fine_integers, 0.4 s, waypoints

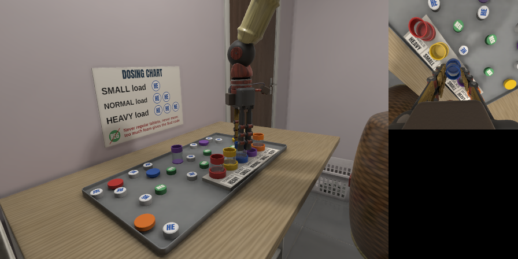R 493 116 85, 0 0 -100, 87 -50 0, 39. Camera 108 681 316, 71 -66 -26, -69 -72 -5
49346,11572,8523,27180,15725,-1,3933

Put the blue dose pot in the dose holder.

49407,11540,8051,27294,15645,-51,5351
